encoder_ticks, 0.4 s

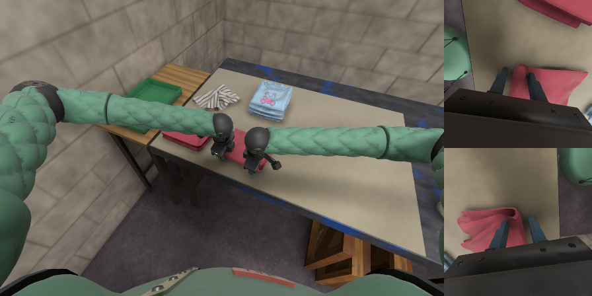R joints 63 45 -94 125 52 -86 22, 569 -133 841, 14 -8 -99, -87 47 -16, 41. L joints 76 30 -105 113 60 -70 -28, 634 -13 841, 15 -8 -99, 87 -47 17, 41. Torso joints 769. Base. Head 0 52. Camera 139 -2 1521, 62 0 -79, 0 -100 0
2768,2562,979,3470,2639,1069,2296,41,2912,2390,855,3336,2734,1248,1726,41,769,0,0,2048,2047,2634

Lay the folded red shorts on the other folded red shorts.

2769,2560,971,3473,2602,1060,2306,30,2908,2392,854,3340,2699,1258,1738,29,769,0,0,2048,2047,2634
